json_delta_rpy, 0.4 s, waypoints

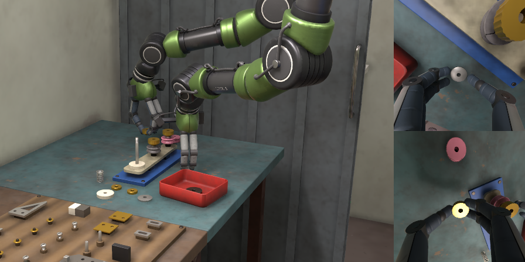R 649 -147 58, -16 5 -99, -95 28 17, 19, tips 0 -19 144, 12 17 145, -12 18 145. L 480 -42 25, 0 0 -100, 52 -86 0, 31, tips 0 23 144, 12 -25 145, -12 -24 146. Base. Camera -99 1277 560, 37 -88 -30, -92 -39 2

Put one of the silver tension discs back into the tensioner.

{"right": {"position": {"x": -0.1, "y": 0.0, "z": 0.2}, "grip": 0.03, "thumb": {"thumb_x": 0.0, "thumb_y": 26.9, "thumb_z": -13.0}, "index": {"index_x": 0.0, "index_y": -21.4, "index_z": -9.4}, "middle": {"middle_x": 0.0, "middle_y": -24.0, "middle_z": -11.8}}, "left": {"position": {"x": -1.4, "y": 0.0, "z": -3.0}, "grip": 0.22, "thumb": {"thumb_x": 0.0, "thumb_y": 2.3, "thumb_z": 1.5}, "index": {"index_x": 0.0, "index_y": -0.4, "index_z": 0.8}, "middle": {"middle_x": 0.0, "middle_y": 0.4, "middle_z": 0.8}}, "base": {"forward": 0.1, "left": 0.1, "turn_left": 0.0}}
